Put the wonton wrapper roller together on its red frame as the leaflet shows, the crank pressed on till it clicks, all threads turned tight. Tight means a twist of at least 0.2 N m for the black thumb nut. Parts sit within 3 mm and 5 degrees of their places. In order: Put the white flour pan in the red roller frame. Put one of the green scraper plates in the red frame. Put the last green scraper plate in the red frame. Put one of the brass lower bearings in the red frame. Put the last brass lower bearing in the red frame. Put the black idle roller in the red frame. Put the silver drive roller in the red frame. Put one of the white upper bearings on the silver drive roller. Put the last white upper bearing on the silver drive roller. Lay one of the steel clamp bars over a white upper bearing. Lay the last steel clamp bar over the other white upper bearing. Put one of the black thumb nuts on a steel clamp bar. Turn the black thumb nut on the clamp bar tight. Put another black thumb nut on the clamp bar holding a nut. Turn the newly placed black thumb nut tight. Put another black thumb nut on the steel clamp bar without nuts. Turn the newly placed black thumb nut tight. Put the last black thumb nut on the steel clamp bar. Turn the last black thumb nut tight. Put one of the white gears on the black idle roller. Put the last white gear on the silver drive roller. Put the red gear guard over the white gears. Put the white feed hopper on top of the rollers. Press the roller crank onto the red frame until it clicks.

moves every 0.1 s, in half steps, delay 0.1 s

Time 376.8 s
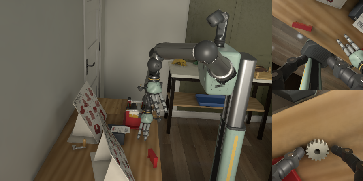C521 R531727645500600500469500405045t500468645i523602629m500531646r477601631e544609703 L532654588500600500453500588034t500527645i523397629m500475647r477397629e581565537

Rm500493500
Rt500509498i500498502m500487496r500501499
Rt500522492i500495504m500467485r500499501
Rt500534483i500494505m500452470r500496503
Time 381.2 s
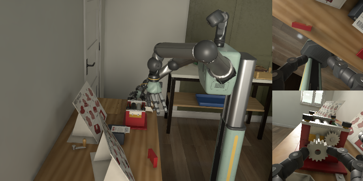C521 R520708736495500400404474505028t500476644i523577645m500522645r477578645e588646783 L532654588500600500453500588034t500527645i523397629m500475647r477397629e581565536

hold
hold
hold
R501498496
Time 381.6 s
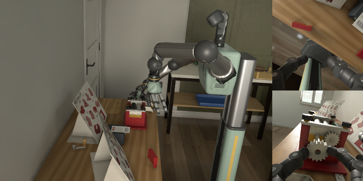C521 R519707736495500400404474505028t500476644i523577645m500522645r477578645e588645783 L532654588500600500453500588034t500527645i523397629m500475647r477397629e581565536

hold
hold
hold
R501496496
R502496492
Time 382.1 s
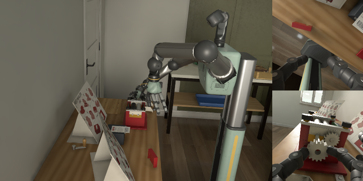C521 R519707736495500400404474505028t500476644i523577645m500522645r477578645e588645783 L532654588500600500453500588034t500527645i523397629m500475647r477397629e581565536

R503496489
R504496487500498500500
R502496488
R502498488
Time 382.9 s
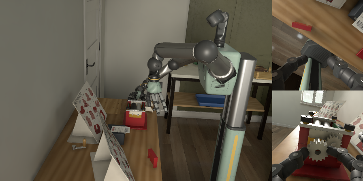C521 R519707731496500400403474504028t500476644i523577645m500522645r477578645e588645783 L532654588500600500453500588034t500527645i523397629m500475647r477397629e581565536

R502498488
R502498488
R502498488
R502498488
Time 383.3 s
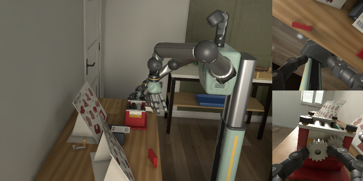C521 R519707729496500400403474504028t500476644i523577645m500522645r477578645e588645783 L532654588500600500453500588034t500527645i523397629m500475647r477397629e581565536

R502498488
R502498488
R502498488
hold
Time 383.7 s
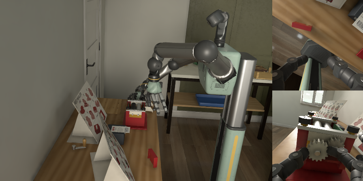C521 R519707727496500400403474504028t500477644i523577645m500522645r477578645e588645783 L532654589500600500453500588034t500527645i523397629m500475647r477397629e581565536

R502498499
hold
hold
hold
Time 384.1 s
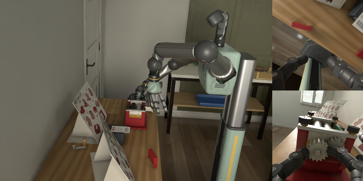C521 R519707727496500400403474504028t500477644i523577645m500522645r477578645e588645783 L532654588500600500453500588034t500527645i523397629m500475647r477397629e581565536

hold
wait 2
R502496492
R502496488
hold
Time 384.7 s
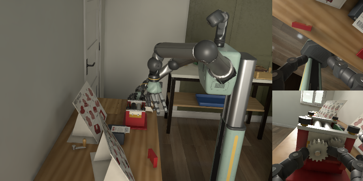C521 R519707727496500400403474504028t500477643i523577645m500522645r477578645e588645783 L532654589500600500453500588034t500527645i523397629m500475647r477397629e581565536

hold
hold
R501498502
R504498516
R503498526
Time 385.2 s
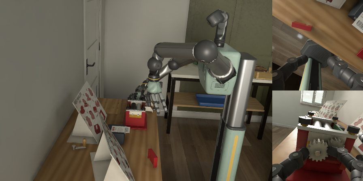C521 R519707727496500400403474504028t500477643i523577645m500522645r477578645e588645783 L532654588500600500453500588034t500527645i523397629m500475647r477397629e582565536

R503498530
R503498530
R502498528
R501498517
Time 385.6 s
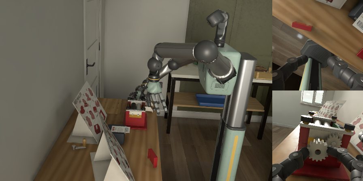C521 R519707734496500400403474504028t500477643i523577645m500522645r477578645e587645783 L532654588500600500453500588034t500527645i523397629m500475647r477397629e582565536

hold
hold
hold
hold
hold
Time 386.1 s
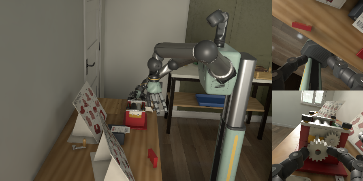C521 R519707735496500400403474504028t500477643i523577645m500522645r477578645e587645783 L532654588500600500453500588034t500527645i523397629m500475647r477397629e581565536

R504498499
R504498501
hold
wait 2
R503498497
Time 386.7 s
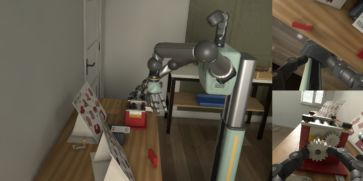C521 R519707736496500400403474504028t500477643i523577645m500522645r477578645e587645783 L532654588500600500453500588034t500527645i523397629m500475647r477397629e581565536

R503498490
R503498489
R503498489
R503498489
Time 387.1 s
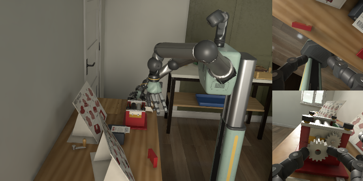C521 R520707734496500400403474504028t500477643i523577645m500522645r477578645e588645783 L532654588500600500453500588034t500527645i523397629m500475647r477397629e581565536

R502498488
R502498488
R502496486498500501500
R502496488
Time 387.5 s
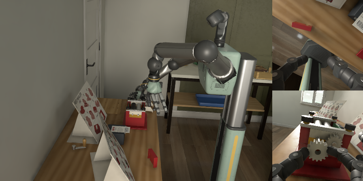C521 R520707731496499400404474504028t500477643i523577645m500522645r477578645e588645783 L532654588500600500453500588034t500527645i523397629m500475647r477397629e581565536

R502498488500500500500
R502498488
R502498488
R502498488
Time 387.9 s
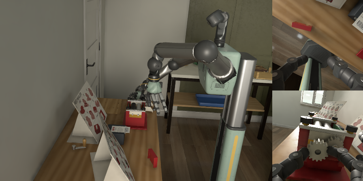C521 R519707729496499400404474504028t500477643i523577645m500522645r477578645e588645783 L532654588500600500453500588034t500527645i523397629m500475647r477397629e581565536

R502498488
R502498488
R503498489
R503498490
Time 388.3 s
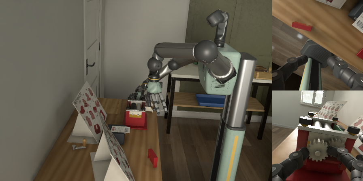C521 R519707726496499400404474504028t500477643i523577645m500522645r477578645e588645783 L532654588500600500453500588034t500527645i523397629m500475647r477397629e581565536

hold
hold
hold
Rt500521492m500468486
Rt500502500m500496500
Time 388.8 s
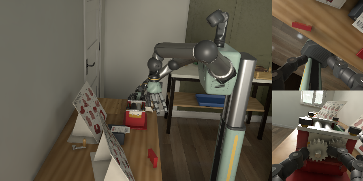C521 R519707726496499400404474504029t500477643i523577645m500523646r477578645e588645783 L532654588500600500453500588034t500527645i523397629m500475647r477397629e581565536

Rt500499500m500499500
Rm500500499
Rt500499499
Rm500500499
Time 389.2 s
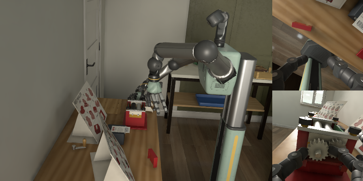C521 R519707726496499400404474504033t500474644i523577645m500525646r477578645e588645783 L532654588500600500453500588034t500527645i523397629m500475647r477397629e581565536

Rt500496500i500502499m500503500r500502499
hold
hold
Ri500511495m500502500r500511494
